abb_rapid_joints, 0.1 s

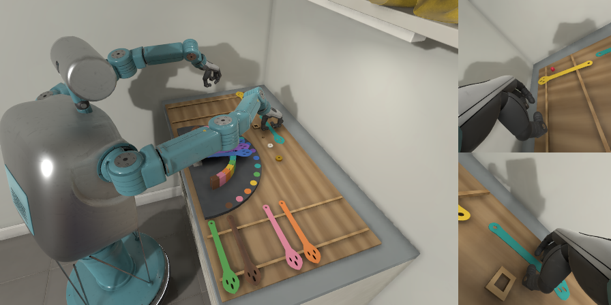R joints 109 18 -98 41 65 -64 60, 793 -261 5, 0 0 -100, 88 -48 0, 13, tips 17 27 106, 17 67 108, 7 43 74. L joints 121 7 -95 49 76 -69 46, 757 73 123, 0 0 -100, -100 -1 0, 13, tips 17 -28 106, 17 -67 108, 6 -43 74. Torso joints 125. Base. Camera -49 -745 719, 56 49 -67, 66 -75 1
T_ROB_R: MoveAbsJ [109.0,17.7,-98.0,40.9,64.7,-64.3,60.3], vmax, fine, tool0;
T_ROB_R: g_MoveTo 12.5;
T_ROB_R: Set_thumb [17.1,27.5,106.2];
T_ROB_R: Set_index [17.2,66.9,108.0];
T_ROB_R: Set_middle [6.5,43.1,74.2];
T_ROB_L: MoveAbsJ [121.1,7.3,-95.3,49.2,76.1,-68.7,46.3], vmax, fine, tool0;
T_ROB_L: g_MoveTo 12.6;
T_ROB_L: Set_thumb [17.3,-27.5,106.3];
T_ROB_L: Set_index [17.2,-66.7,108.2];
T_ROB_L: Set_middle [6.2,-43.5,73.9];
Set_torso [125.4];
Set_base [0.0,0.0,0.0];

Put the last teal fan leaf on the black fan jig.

T_ROB_R: MoveAbsJ [108.9,17.8,-98.1,41.0,64.7,-64.3,60.4], vmax, fine, tool0;
T_ROB_R: g_MoveTo 10.0;
T_ROB_R: Set_thumb [17.0,30.5,106.2];
T_ROB_R: Set_index [17.2,63.8,107.9];
T_ROB_R: Set_middle [6.5,43.2,73.6];
T_ROB_L: MoveAbsJ [121.1,7.2,-95.3,49.1,76.2,-68.7,46.3], vmax, fine, tool0;
T_ROB_L: g_MoveTo 12.9;
T_ROB_L: Set_thumb [17.5,-27.6,106.9];
T_ROB_L: Set_index [17.0,-66.7,108.1];
T_ROB_L: Set_middle [6.2,-43.6,73.3];
Set_base [-0.1,-0.1,0.0];
